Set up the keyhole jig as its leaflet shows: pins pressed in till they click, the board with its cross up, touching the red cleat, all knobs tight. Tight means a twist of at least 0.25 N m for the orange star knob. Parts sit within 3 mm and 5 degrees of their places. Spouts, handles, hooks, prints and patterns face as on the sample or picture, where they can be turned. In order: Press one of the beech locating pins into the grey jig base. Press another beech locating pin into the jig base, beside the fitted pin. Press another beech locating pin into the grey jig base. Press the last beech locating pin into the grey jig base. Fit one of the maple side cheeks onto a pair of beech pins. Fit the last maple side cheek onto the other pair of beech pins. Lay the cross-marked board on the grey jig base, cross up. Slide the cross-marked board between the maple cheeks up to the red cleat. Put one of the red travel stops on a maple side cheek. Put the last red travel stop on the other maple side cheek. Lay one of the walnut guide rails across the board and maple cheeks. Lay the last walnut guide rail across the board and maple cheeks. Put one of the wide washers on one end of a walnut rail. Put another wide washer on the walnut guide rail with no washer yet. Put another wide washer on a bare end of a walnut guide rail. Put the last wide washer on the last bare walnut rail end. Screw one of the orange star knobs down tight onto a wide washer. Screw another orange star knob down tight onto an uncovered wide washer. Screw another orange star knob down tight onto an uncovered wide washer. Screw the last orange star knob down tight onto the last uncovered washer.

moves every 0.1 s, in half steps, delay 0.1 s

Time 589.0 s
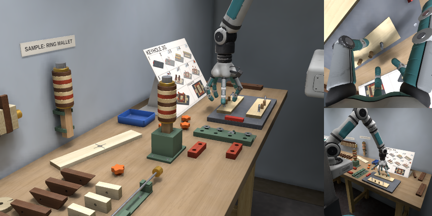C519 R559601580502600499413502548079t500453647i612463629m528538646r472538647l395466636e595454537

R399496422500508502500
R402496421500508502500
R399494422500506502500
R399494422500506502500
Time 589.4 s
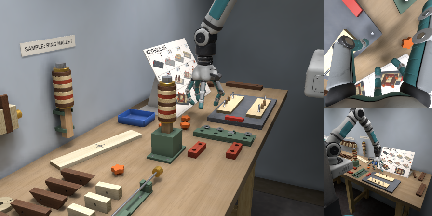C519 R537600563502600499415502553079t500453647i612463629m528538646r472538647l395466636e585456528

R402496421500506502500
R401496423500508502500
R399496422500508502500
R399494422500506502500
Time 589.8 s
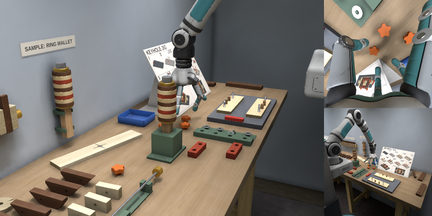C519 R515599546501600499418501558079t500453647i612463629m528538646r472538647l395466636e575461518

R401494423500506502500
R401494423500506502500
R401496423500506502500
R401496425500508502500
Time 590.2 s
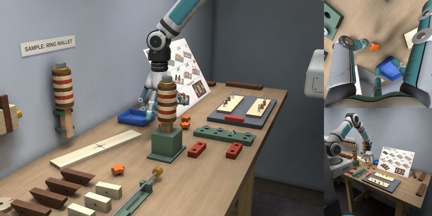C519 R493598529501600500421501561079t500453647i612463629m528538646r472538647l395466636e566469509

R401494425500508502500
R401494423500506502500
R405494426500506502500
R410496431500506502500
